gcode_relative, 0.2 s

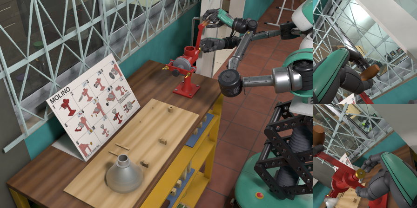R 557 8 191, 3 100 -1, 100 -3 5, 46, tips 15 16 124, 24 77 125, 6 78 125, -10 40 66, -21 39 60. L 562 8 338, 85 14 -51, -52 3 -85, 26, tips 16 -24 125, 24 -66 126, 7 -65 125, -10 -43 56, -22 -42 51. Base. Camera 17 1468 1024, 39 -68 -62, -87 -50 0

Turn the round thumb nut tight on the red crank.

T1 G91 G1 X-22.1 Y-13.2 Z1.3 A-0.2 B-1.1 C-1.3 S46.3
T2 G91 G1 X0.0 Y0.0 Z0.0 A0.0 B0.0 C0.0 S26.0
